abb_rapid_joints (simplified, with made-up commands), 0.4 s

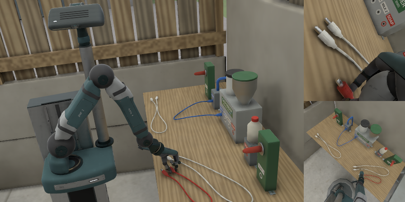R joints -92 33 130 -22 -23, 39 471 836, 23 8 -97, -35 94 0, 7, tips 15 31 124, 15 62 126, 6 44 74. Torso joints 624. Base. Camera 1241 210 1780, -90 15 -42, 21 97 -11
MoveAbsJ [-92.4,33.2,130.3,-22.4,-22.6], v10, fine, tool0;
g_MoveTo 6.9;
Set_thumb [15.4,30.8,124.2];
Set_index [15.3,61.8,125.8];
Set_middle [6.3,43.5,74.1];
Set_torso [624.3];
Set_base [0.0,0.0,0.0];

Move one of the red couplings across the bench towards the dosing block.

MoveAbsJ [-92.3,33.2,130.3,-22.4,-22.6], v10, fine, tool0;
g_MoveTo 0.0;
Set_thumb [16.4,47.3,119.1];
Set_index [17.7,43.3,119.3];
Set_middle [6.3,43.6,71.1];
